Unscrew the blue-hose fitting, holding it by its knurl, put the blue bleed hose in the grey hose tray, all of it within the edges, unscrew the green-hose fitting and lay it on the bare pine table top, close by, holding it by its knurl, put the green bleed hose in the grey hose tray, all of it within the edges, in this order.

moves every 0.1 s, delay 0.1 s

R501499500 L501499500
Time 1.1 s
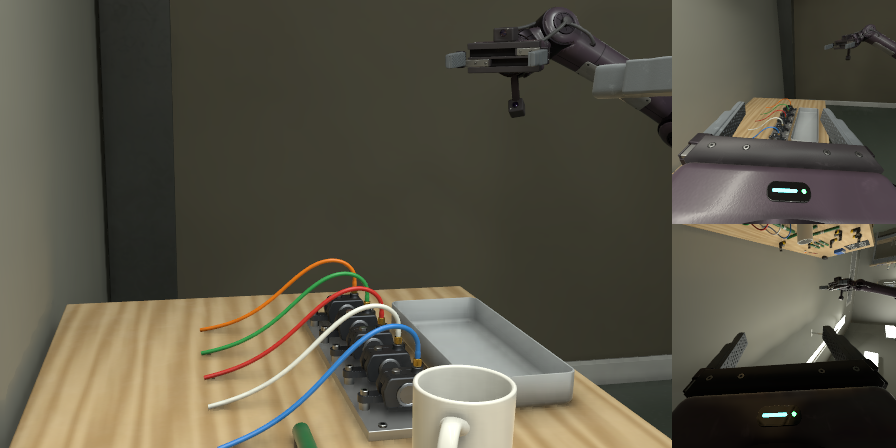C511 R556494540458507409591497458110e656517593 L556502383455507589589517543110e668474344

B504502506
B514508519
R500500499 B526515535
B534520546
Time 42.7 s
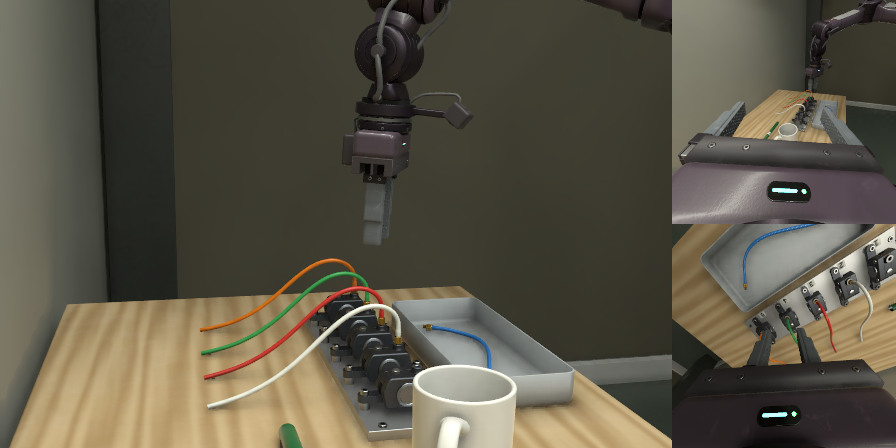C511 R513548479495600500471499404037e556458538 L558502350440507580580516558110e674473332

R497520498499516498500
R499523500500512498500
R500520501500508499500
R501511501
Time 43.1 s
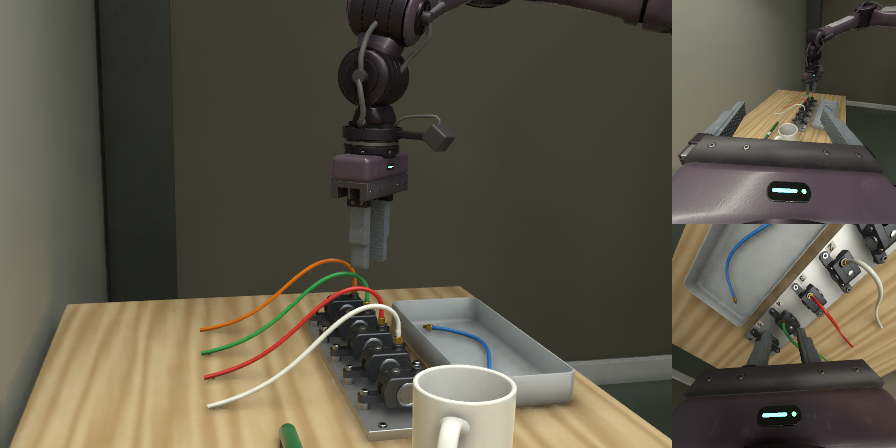C511 R511556477500600500450500413037e553463534 L558502350440507580580516558110e674473332

R501503502
hold
hold
hold
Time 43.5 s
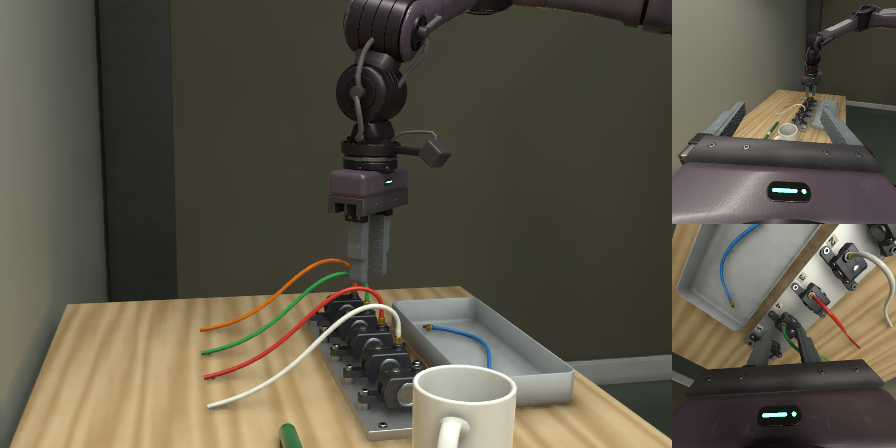C511 R511559477500600500447500415037e553465534 L558502350440507580580516558110e675473332

R501505501500508500500
R501511502500516500500
R501513502499518500500
R500512502499518500500
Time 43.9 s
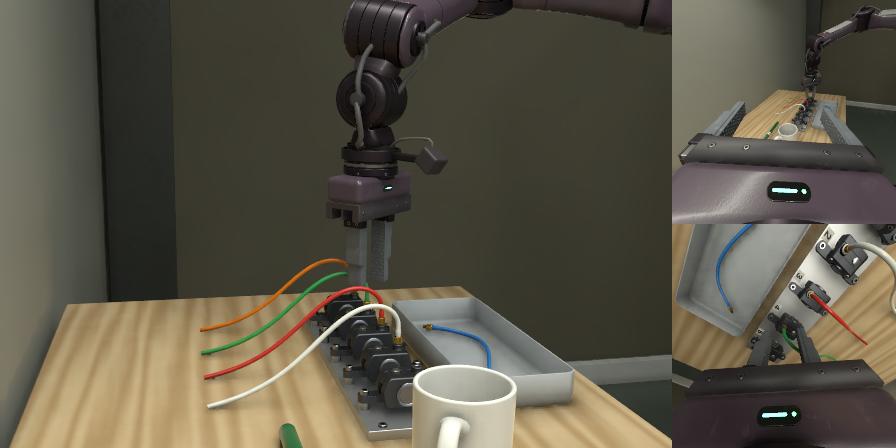C511 R511562477500600500437500422037e553467534 L558502350440507580580516558110e674473332

R501513502500518499500
R501512501500520500500e498508495
R501506501500531500500e499506497
R501501501500543500500e499507500
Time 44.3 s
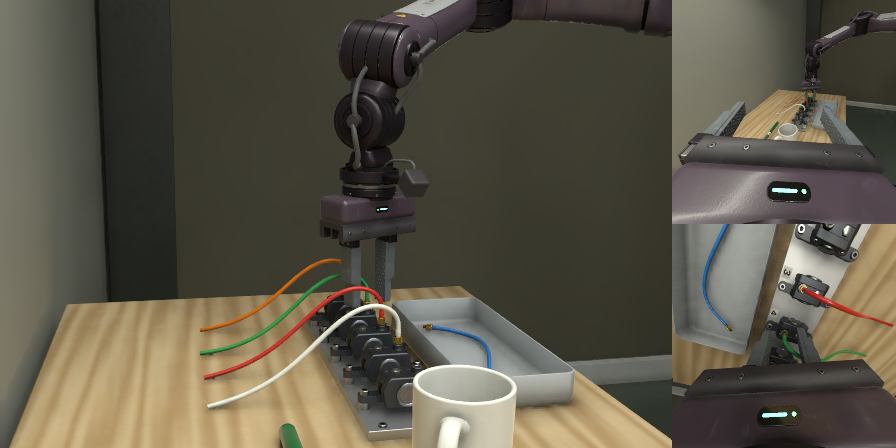C511 R511567478500600500417500444037e552471534 L558502350440507580580516558110e674473332

R501500501500548500500e499503499
R501500502500549500500
R501500502500549500500e499501497 Le498504499
R501499501500549500500e499498497
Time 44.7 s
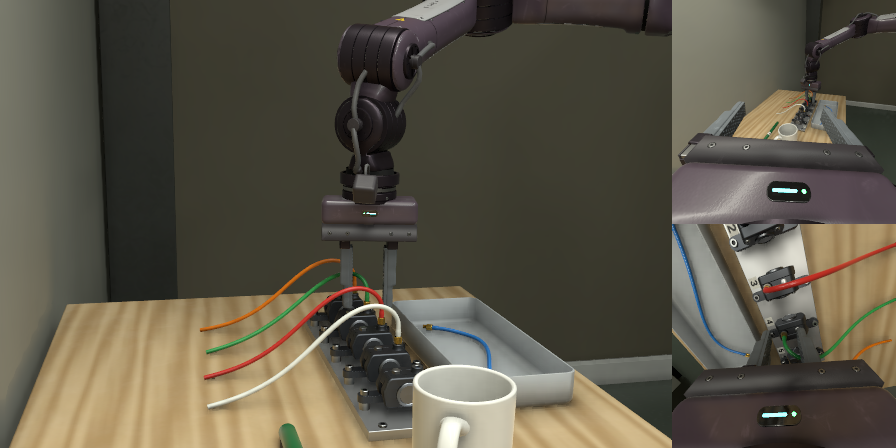C511 R511568478500600500401500510037e552473534 L558502350440507580580516558110e674473332

R501499500500549500500
R501499501500549499500e499501496
R501500502500549499500
R500499501500549500464e499499497
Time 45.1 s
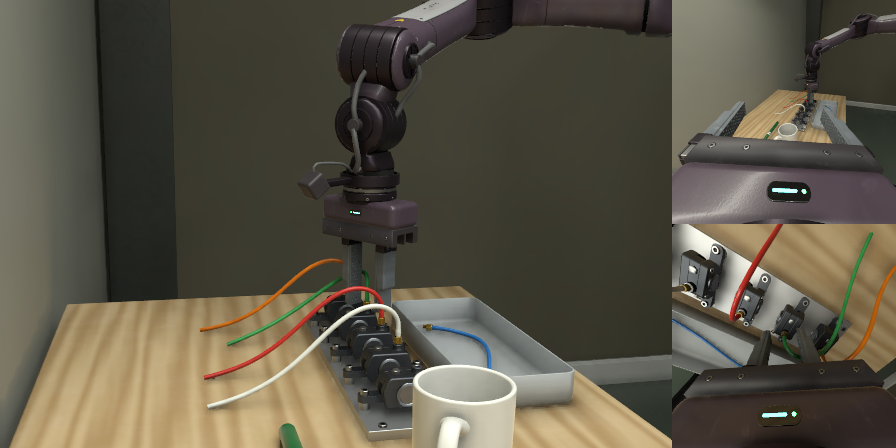C511 R511568478500600500435500576037e552473534 L558502350440507580580516558110e674473332

R501500502500549500500e499499499
R501499501500546500500
R502500501500532500500
R501500502500514500500
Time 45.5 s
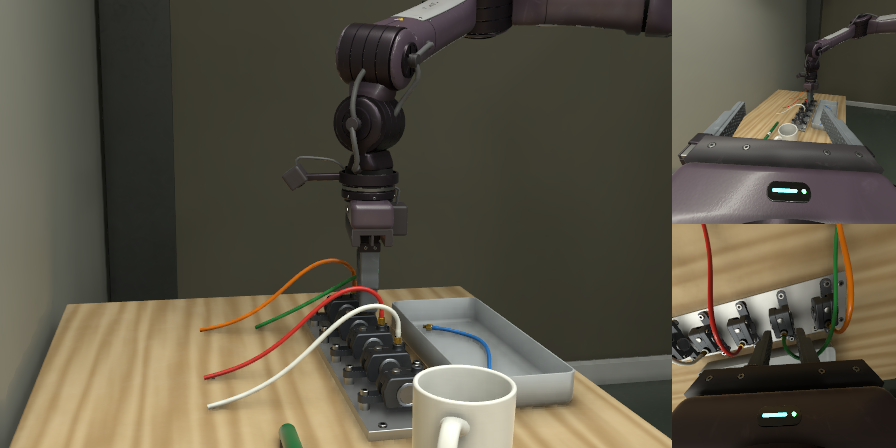C511 R511568477500600500503500600027e552474534 L558502350440507580580516558110e674473332

R500499501500494500500
R501500501500478500500e498494497
R501500501499464501500
R501500501499454500500
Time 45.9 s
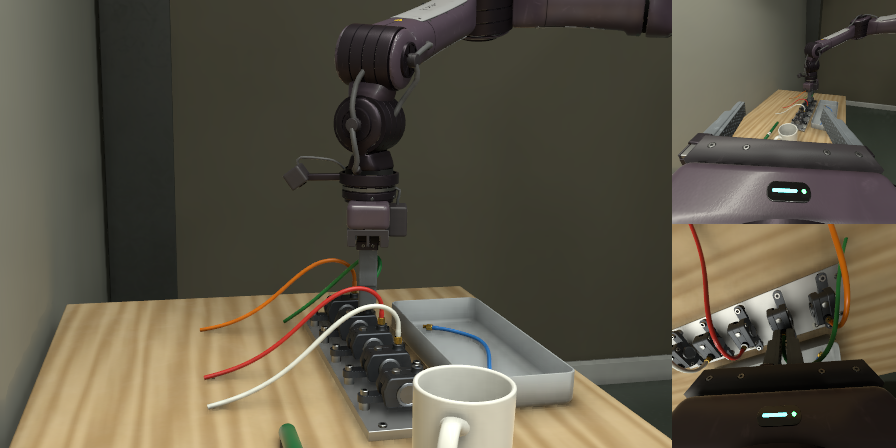C511 R511568478500600500500500600007e552473534 L558502350440507580580516558110e674473332

R501500501500450500500e499489494
R501500501500449501500
R501500501500450500500
R501500501500450500500
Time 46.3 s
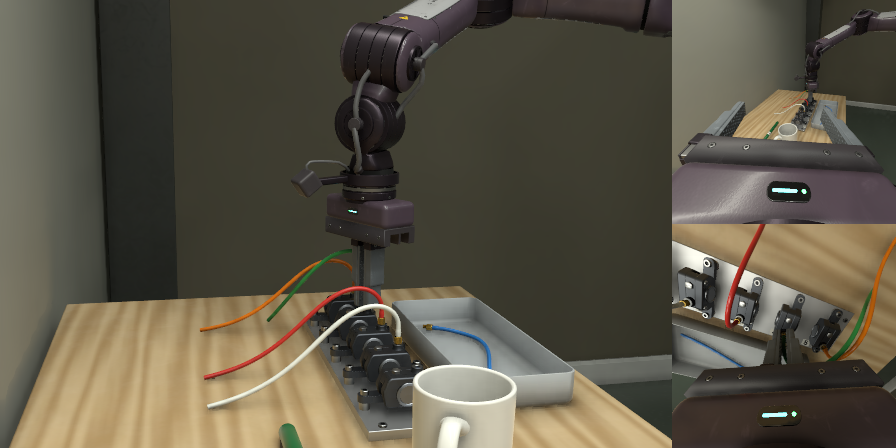C511 R511568478500600500432500573007e552469533 L558502350440507580580516558110e675474332

R501500501500449501500e499489492
R501500501500449500500
R501500501500450500500
R501500501499450500500e499500496
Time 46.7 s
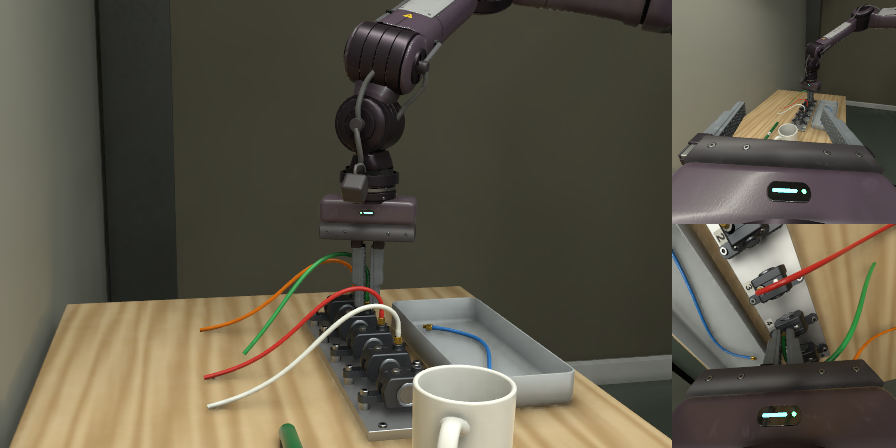C511 R511568478500600500400500504007e552464531 L558502350440507580580516558110e674473332

R501500501499449500500e499504499
R501500501499452500537
R501500501500468500500
R501500501500486501500
